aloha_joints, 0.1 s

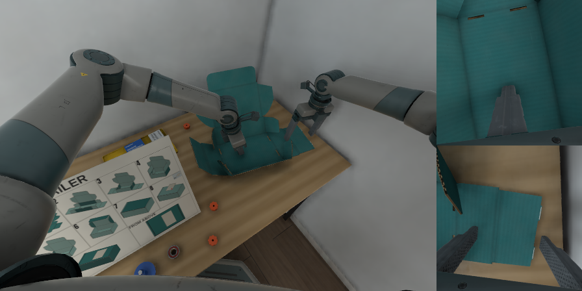R joints 76 37 -95 72 87 -73 14, 695 -291 837, -3 6 -100, 36 -93 -6, 110. L joints 83 14 -115 91 78 -48 13, 600 -45 817, 10 -26 -96, -94 -35 0, 0. Torso joints 767. Base. Head 5 53. Camera 127 6 1483, 60 5 -80, 9 -100 0
[1.456, 0.240, -2.005, 1.582, 1.367, -0.838, 0.229, 0.00, 1.334, 0.645, -1.666, 1.256, 1.522, -1.274, 0.249, 0.86, 0.767, 0.000, 0.000, 0.000, 0.089, 0.927]

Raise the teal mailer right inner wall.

[1.439, 0.235, -2.010, 1.565, 1.355, -0.822, 0.226, 0.00, 1.330, 0.643, -1.665, 1.241, 1.520, -1.271, 0.237, 0.86, 0.766, 0.000, 0.000, 0.001, 0.089, 0.927]
